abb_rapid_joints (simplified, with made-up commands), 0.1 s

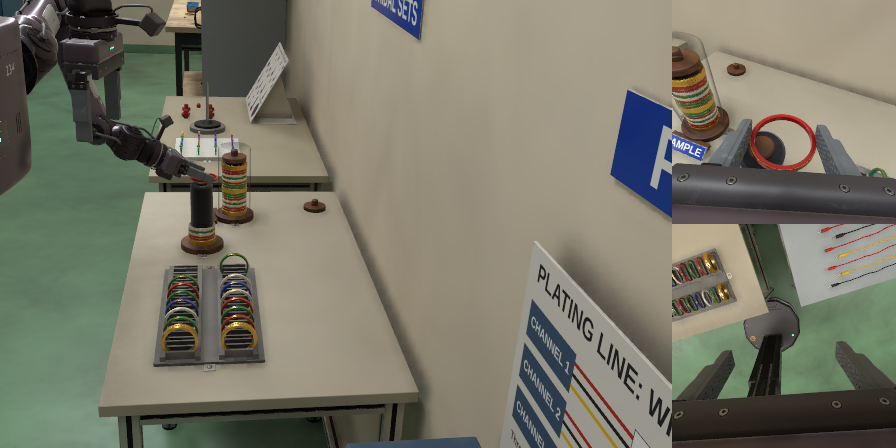R joints -16 146 60 118 -80 60 163, 348 -141 548, 0 0 -100, 0 -100 0, 110. L joints 44 109 -117 108 44 -20 -81, 324 628 203, 78 42 -46, 49 -87 4, 68. Torso joints 922. Base. Camera 736 -1193 858, -4 92 -39, 100 6 5
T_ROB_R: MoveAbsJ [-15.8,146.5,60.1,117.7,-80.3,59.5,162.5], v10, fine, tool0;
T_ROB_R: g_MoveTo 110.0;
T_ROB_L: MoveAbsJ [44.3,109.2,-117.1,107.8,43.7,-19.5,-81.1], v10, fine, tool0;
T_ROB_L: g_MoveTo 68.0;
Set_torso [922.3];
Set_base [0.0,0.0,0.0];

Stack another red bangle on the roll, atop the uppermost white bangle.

T_ROB_L: MoveAbsJ [43.4,106.1,-120.8,102.8,51.3,-17.6,-82.4], v200, fine, tool0;
T_ROB_L: g_MoveTo 60.1;
Set_base [0.1,0.0,0.0];
